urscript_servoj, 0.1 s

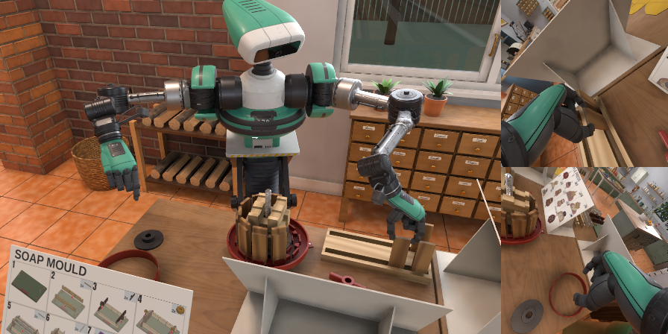R joints 96 83 -73 101 101 -69 -12, 506 -368 1052, 1 0 -100, 86 51 1, 28, tips 15 17 124, 15 77 125, 6 43 74, -10 40 66, -21 39 60. L joints 103 50 -101 88 59 -95 108, 586 341 930, 0 0 -100, -35 -94 0, 21, tips 15 -22 124, 15 -71 125, 6 -44 70, -10 -40 62, -21 -39 56. Torso joints 233. Base. Camera 1321 -72 1598, -86 2 -51, 3 100 -2
servoj([1.6836, 1.4491, -1.2700, 1.7678, 1.7564, -1.1993, -0.2127]) # right
rq_move(181) # right
set_thumb([0.015, 0.017, 0.124]) # right
set_index([0.015, 0.077, 0.125]) # right
set_middle([0.006, 0.043, 0.074]) # right
set_ring([-0.010, 0.040, 0.066]) # right
set_little([-0.021, 0.039, 0.060]) # right
servoj([1.7941, 0.8687, -1.7557, 1.5378, 1.0212, -1.6569, 1.8858]) # left
rq_move(200) # left
set_thumb([0.015, -0.022, 0.124]) # left
set_index([0.015, -0.071, 0.125]) # left
set_middle([0.006, -0.044, 0.070]) # left
set_ring([-0.010, -0.040, 0.062]) # left
set_little([-0.021, -0.039, 0.056]) # left
set_torso([0.233])
set_base([0.000, 0.000, 0.0000])

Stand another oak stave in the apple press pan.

rq_move(180) # right
set_ring([-0.010, 0.040, 0.065]) # right
servoj([1.8170, 0.8711, -1.7377, 1.5421, 1.0318, -1.6865, 1.8670]) # left
rq_move(239) # left
set_thumb([0.016, -0.039, 0.120]) # left
set_index([0.017, -0.055, 0.121]) # left
set_middle([0.006, -0.044, 0.067]) # left
set_ring([-0.010, -0.040, 0.060]) # left
set_little([-0.021, -0.039, 0.054]) # left
set_base([0.000, 0.000, 0.0002])
